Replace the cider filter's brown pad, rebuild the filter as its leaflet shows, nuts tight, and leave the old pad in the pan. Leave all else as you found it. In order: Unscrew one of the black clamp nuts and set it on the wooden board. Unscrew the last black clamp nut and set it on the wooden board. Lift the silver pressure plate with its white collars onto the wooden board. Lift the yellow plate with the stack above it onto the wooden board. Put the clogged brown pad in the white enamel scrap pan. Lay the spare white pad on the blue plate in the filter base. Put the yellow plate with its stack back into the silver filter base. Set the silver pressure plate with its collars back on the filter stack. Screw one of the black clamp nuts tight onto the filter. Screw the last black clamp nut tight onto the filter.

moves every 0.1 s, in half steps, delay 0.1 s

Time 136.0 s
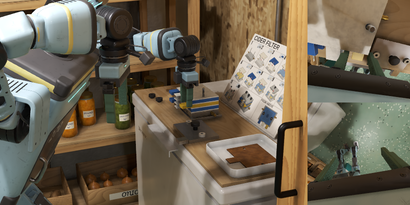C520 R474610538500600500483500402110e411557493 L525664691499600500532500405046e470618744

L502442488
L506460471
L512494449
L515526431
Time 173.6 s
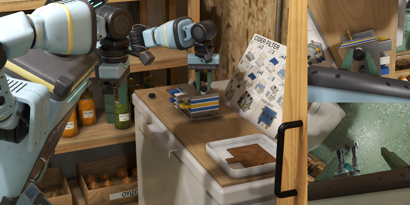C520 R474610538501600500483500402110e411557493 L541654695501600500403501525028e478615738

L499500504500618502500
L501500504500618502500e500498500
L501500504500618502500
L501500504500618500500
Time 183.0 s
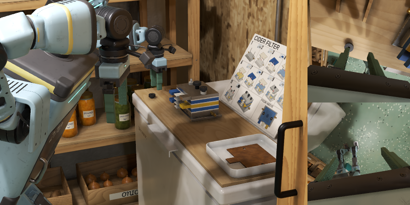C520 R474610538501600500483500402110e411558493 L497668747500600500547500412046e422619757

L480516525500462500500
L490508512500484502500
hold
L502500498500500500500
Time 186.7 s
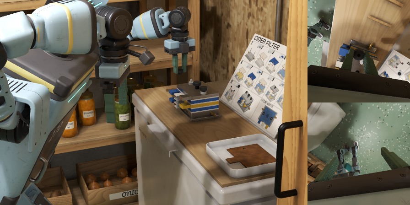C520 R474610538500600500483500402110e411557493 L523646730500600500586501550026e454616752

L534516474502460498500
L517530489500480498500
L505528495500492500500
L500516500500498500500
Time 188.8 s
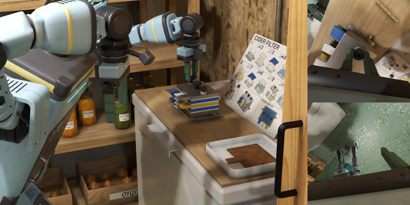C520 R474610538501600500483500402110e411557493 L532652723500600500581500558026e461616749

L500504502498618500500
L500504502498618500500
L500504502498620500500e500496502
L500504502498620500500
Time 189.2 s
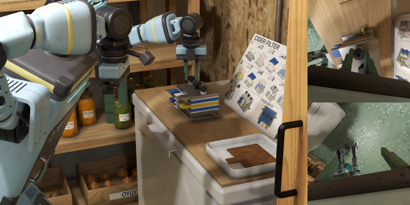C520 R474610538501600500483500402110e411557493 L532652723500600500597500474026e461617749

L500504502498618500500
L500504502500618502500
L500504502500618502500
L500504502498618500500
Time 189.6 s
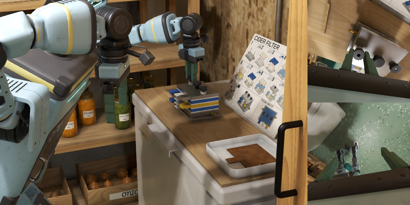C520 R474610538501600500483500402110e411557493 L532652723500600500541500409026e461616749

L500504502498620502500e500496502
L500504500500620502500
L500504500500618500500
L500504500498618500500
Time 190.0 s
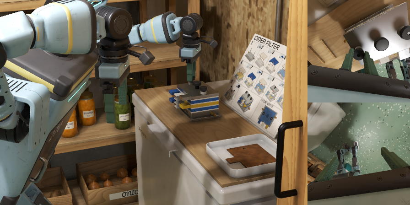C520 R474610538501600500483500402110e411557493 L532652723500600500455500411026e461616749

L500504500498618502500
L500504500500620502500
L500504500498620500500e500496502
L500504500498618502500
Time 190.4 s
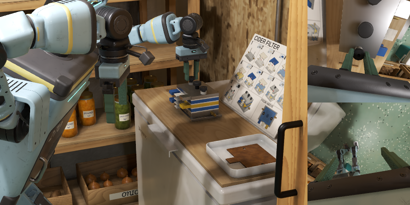C520 R474610538501600500483500402110e411557493 L532652723501600500402501479026e461617749

L500504500500618502500
L500504500500618502500
L500504500498620502500
L500504500498620502500
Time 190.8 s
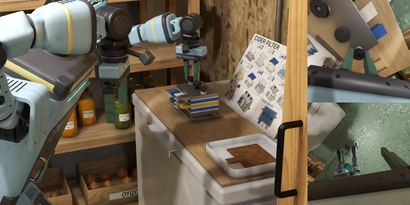C520 R474610538501600500483500402110e411557493 L532652723501600500422500562026e461617749

L500504500500618502500e500496502
L500504500500618500500
L500504500500610502511
L500504500500570502500
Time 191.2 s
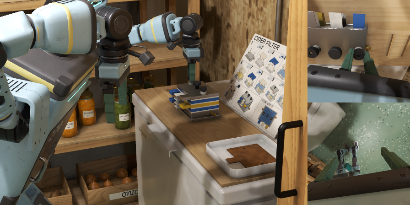C520 R474610538501600500483500402110e411557493 L532653723500600500498500600028e461616749

hold
hold
L500498500500500500500
hold
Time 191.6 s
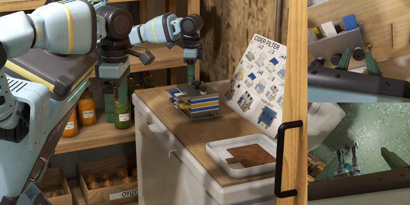C520 R474610538501600500483500402110e411557493 L532653723500600500518500598037e461617749

hold
hold
L500500500500450500500
L500500500500402500500
L500500500500384500500
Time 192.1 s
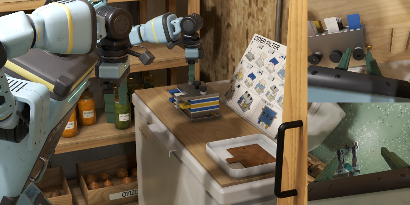C520 R474610538501600500483500402110e411557493 L532653723500600500493500600037e461617749

L500500500502382500500
L500502500502382500500e498496502
L500500500502382500500
L500498500500382500500
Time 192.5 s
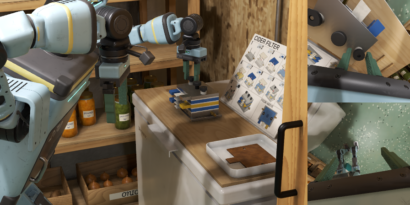C520 R474610538501600500483500402110e411557493 L532653723500600500419500559037e461617749

L500500500500382500500
L500500500502380500500
L500502500502382500500e500496502
L500500500500382500500
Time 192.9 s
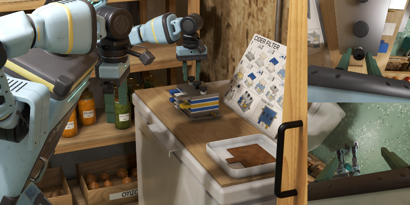C520 R474610538500600500483500402110e411557493 L532653723500600500403500474037e461617749

L500498500500382500500
L500500500500382500500
L500502500502382500500
L500500500502382500500
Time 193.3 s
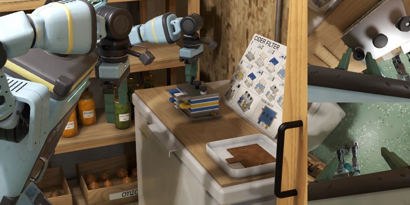C520 R474610538500600500483500402110e411557493 L532653723500600500459500409037e461617749

L500500500500382500500e500496502
L500500500500382500500
L500500500500382500500
L500500500500382500500
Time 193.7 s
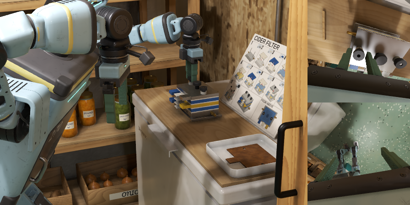C520 R474610538500600500483500402110e411557493 L532653723500600500544500410037e461616749

L500500500502382500500
L500500500502382500500e500496502
L500500500500380500500
L500500500500380498500
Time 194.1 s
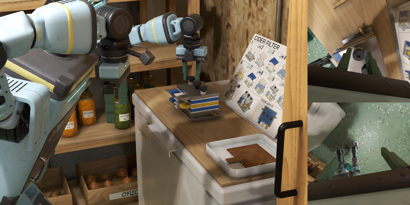C520 R474610538500600500483500402110e411557493 L532653723500600500597500478037e461617749

L500502500500382500500
L500500500500382500500
L500500500502390500463e500496502
L500500500502432500500
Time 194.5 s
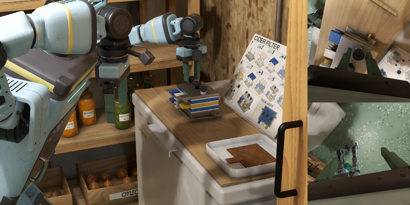C520 R474610538501600500483500402110e411557493 L532653723500600500579500561037e461617749

L500498500500476500500
hold
L500500500500508500500
L500500500500550500500
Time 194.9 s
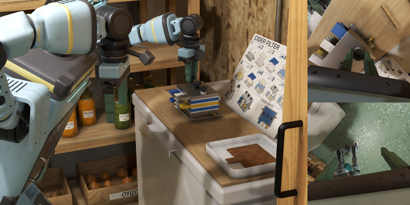C520 R474610538501600500483500402110e411557493 L532653723500600500566500575026e461616749

L500500500498594500500
L500500500498614500500
L500500502498616500500
L500500502498618500500e500496502
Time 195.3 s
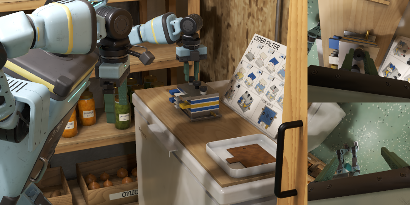C520 R474610538501600500483500402110e411557493 L532653723500600500599500517026e461617749

L500500500498618500500
L500500500498618500500
L500500500498618502500
L500500502498618502500
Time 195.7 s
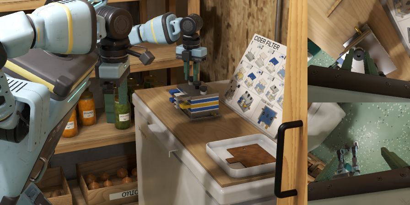C520 R474610538501600500483500402110e411557493 L532653723500600500576500435026e461616749

L500500502498618500500
L500500502500618500500e500496502
L500500500498618500500
L500500500498618500500
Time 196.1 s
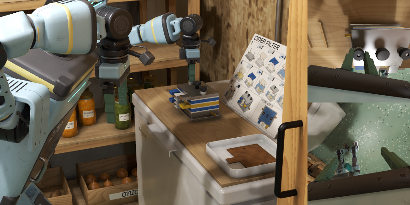C520 R474610538500600500483500402110e411557493 L532653723500600500498500400026e461617749

L500500500498620500500
L500500500498620502500
Re500502500 L500500500498618502500e502494500
L500500500498618500500
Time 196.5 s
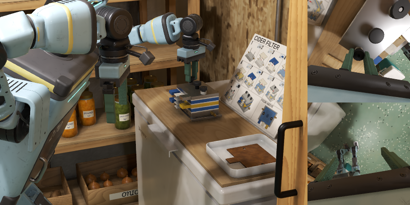C520 R474610538501600500483500402110e411557493 L532653723500600500421500439026e461617749

L500500500498618500500
L500500500498618502500
L500500500498618502500
L500500500500618502500
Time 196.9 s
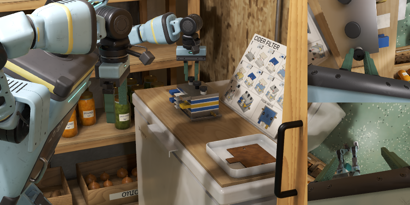C520 R474610538501600500483500402110e411557493 L532653723500600500403500522026e461617749

L500500500500618500500
L500500500500620500500e502496500
L500500500500620502500
L500500500500618502500
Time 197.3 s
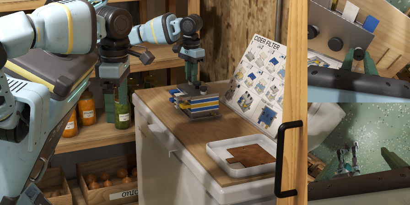C520 R474610538501600500483500402110e411557493 L532653723500600500456500590026e461617749

L500500500498610502511
L500500500500570502500
L500500500500526500500
hold
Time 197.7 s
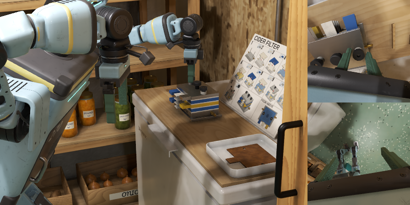C520 R474610538500600500483500402110e411557493 L532653723500600500518500598037e461617749

hold
hold
L500500500500450500500
L500500500500400500500e500496502
L500500500500382500500
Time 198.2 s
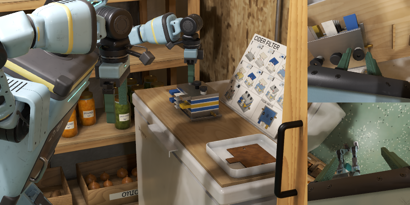C520 R474610538501600500483500402110e411557493 L532653723500600500505500600037e461617749

L500498502502382500500
L500500500502382502500
L500500500500382500500
L500500500500382500500e498496502
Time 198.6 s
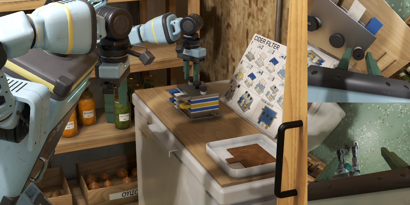C520 R474610538501600500483500402110e411557493 L532653723500600500426500567037e461617749

L500500500500382500500
L500500500502382500500
L500502500502382500500
L500500500500382500500
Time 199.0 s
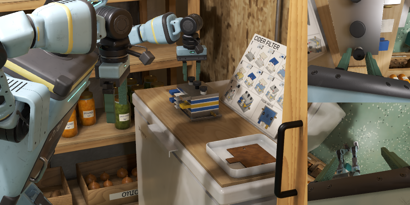C520 R474610538501600500483500402110e411557493 L532653724500600500401500485037e461617749

L500500500500382500500
L500500500500380500500e500496502
L500500500500382500500
L500498500500382500500
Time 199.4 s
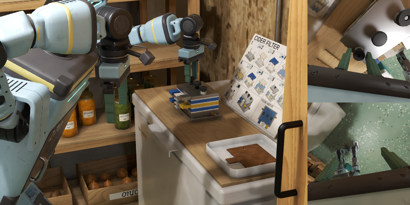C520 R474610538500600500483500402110e411557493 L532653723500600500449500414037e461617749

L500500500500382502500
L500500500502382500500
L500500500502380500500e500496502
L500500500500382500500
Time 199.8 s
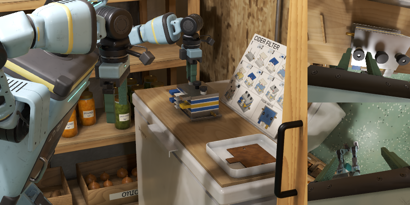C520 R474610538500600500483500402110e411557493 L532653723500600500535500406037e461617749

L500500500500382500500
L500502500500382500500
L500500500502382500500
L500500500502382500500e500496502
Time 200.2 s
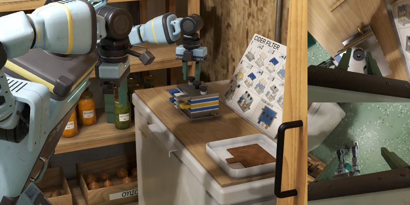C520 R474610538501600500483500402110e411557493 L532653723500600500595500468037e461617749

L500500500500382500500
L500498500500382500500
L500500500502390500463
L500500500502430500500
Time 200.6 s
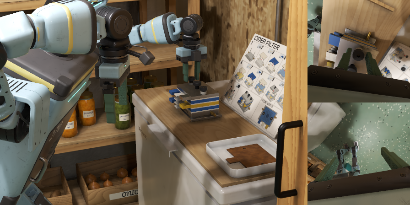C520 R474610538501600500483500402110e411557493 L532653724500600500585500553037e461616749

L500500500500474500500
hold
L500500500500508498500
L500500500500550500500
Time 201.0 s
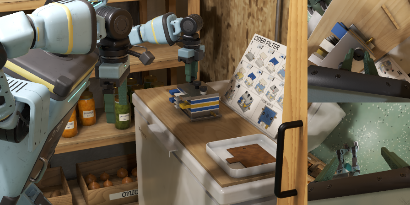C520 R474610538501600500483500402110e411557493 L532653723500600500564500577026e461617749

L500500500498594500500
L500500500498614500500e500496502
L500500500498618500500
L500500500498618500500
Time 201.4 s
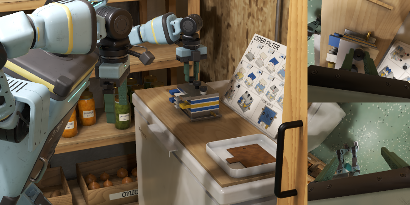C520 R474610538501600500483500402110e411557493 L532653723500600500596500529026e461617749

L500500500498618500500
L500500500498620502500
Re500502500 L500500500498618502500e500494500
L500500500498618502500
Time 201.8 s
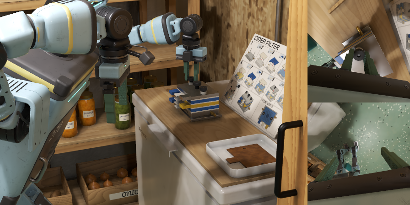C520 R474610538501600500483500402110e411557493 L532653723501600501583500444026e461617749

L500500500498618502500
L500500500498618502500
L500500500498618502500
L500500500498618502500
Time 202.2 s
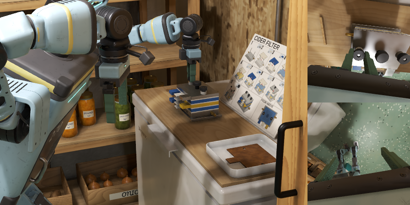C520 R474610538501600500483500402110e411557493 L532653723500600500509500400026e461616749

L500500500498618500500
L500500500498620500500e498498502
L500500500498620500500
L500500500498618500500
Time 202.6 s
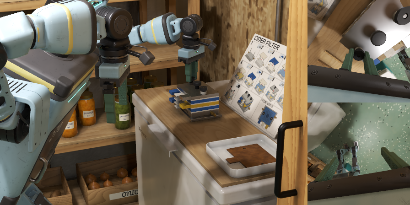C520 R474610538501600500483500402110e411557493 L532653723500600500429501430026e461617749

L500500502498618502500
L500500502498618502500
L500500502498618502500e502496500
L500500502500618502500
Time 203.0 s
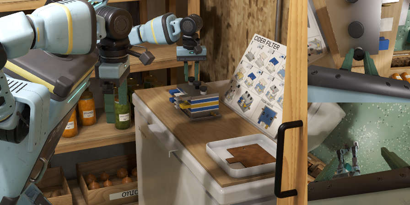C520 R474610538501600500483500402110e411557493 L532653723500600500401500511026e461617749

L500500502500618500500
L500500502500618500500
L500500502500618502500
Re500502500 L500500502498618502500e502494500
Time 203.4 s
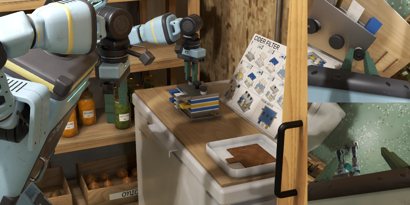C520 R474610538501600500483500402110e411557493 L532653723500600500446500584026e461617749

L500500500498610500511
L500500500500570500500
hold
hold
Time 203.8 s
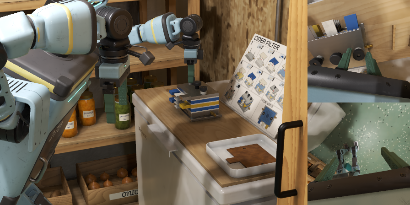C520 R474610538500600500483500402110e411557493 L532653723500600500516500599037e461616749

L500500500
hold
hold
L500500500500452500500
L500500500500402500500
